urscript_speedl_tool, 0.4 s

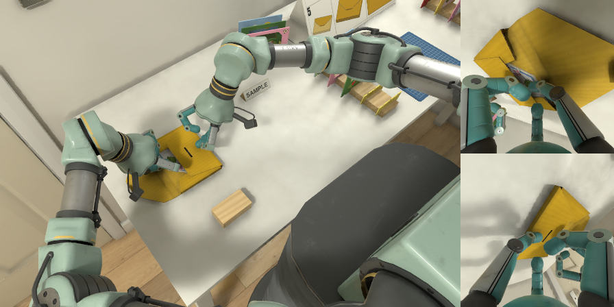R -79 671 463, -38 88 -28, -70 -47 -54, 11, tips 0 2 146, 17 10 108, -17 10 108. L -164 686 411, 38 88 29, -70 47 -53, 15, tips 0 -8 142, 17 -9 109, -17 -10 108. Base. Camera 1496, -1 84 54, 100 1 0

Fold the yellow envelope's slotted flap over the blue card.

speedl(in_tool([0.002, 0.000, -0.001, 0.00, 0.00, 0.02]), a=5) # right
rq_move(222) # right
set_thumb([0.000, -0.006, 0.004]) # right
set_index([0.000, 0.000, 0.000]) # right
set_middle([0.000, 0.000, 0.000]) # right
speedl(in_tool([0.000, 0.000, 0.000, 0.00, 0.00, 0.00]), a=5) # left
rq_move(224) # left
set_thumb([0.000, 0.014, 0.004]) # left
set_index([0.000, 0.000, 0.000]) # left
set_middle([0.000, 0.000, 0.000]) # left
set_base([0.000, 0.000, 0.000])
